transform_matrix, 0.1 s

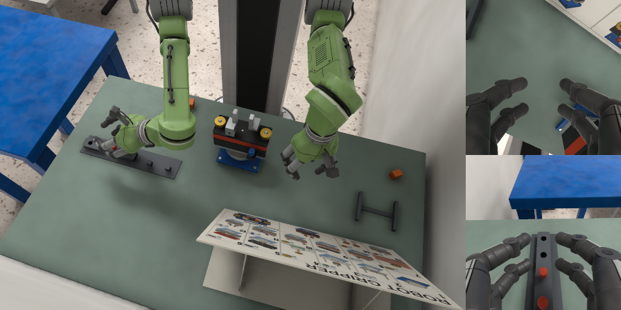R 506 -248 888, 2 -87 -50, -100 -2 0, 28, tips 19 -22 147, 18 22 147, -18 22 146, -18 -22 147. L 451 261 910, 0 0 -100, 54 -84 0, 38, tips 18 27 147, 18 -27 146, -18 -27 147, -18 27 147. Base. Camera 834 206 1603, -46 -15 -88, -30 95 -1
right matrix: 0.009 -1.000 0.021 0.506 -0.495 -0.023 -0.868 -0.248 0.869 -0.003 -0.495 0.888; gripper: 0.028; thumb: 0.019 -0.022 0.147; index: 0.018 0.022 0.147; middle: -0.018 0.022 0.146; ring: -0.018 -0.022 0.147
left matrix: 0.843 0.539 0.002 0.451 0.539 -0.843 -0.003 0.261 0.001 0.004 -1.000 0.910; gripper: 0.038; thumb: 0.018 0.027 0.147; index: 0.018 -0.027 0.146; middle: -0.018 -0.027 0.147; ring: -0.018 0.027 0.147
base: 0.000 0.000 0.000

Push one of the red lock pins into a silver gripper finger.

right matrix: 0.006 -1.000 0.017 0.507 -0.498 -0.018 -0.867 -0.248 0.867 -0.003 -0.498 0.869; gripper: 0.029; index: 0.018 0.022 0.146; ring: -0.018 -0.022 0.146
left matrix: 0.842 0.539 0.002 0.451 0.539 -0.842 -0.003 0.261 0.000 0.004 -1.000 0.909; gripper: 0.037; thumb: 0.018 0.027 0.146; index: 0.018 -0.027 0.147
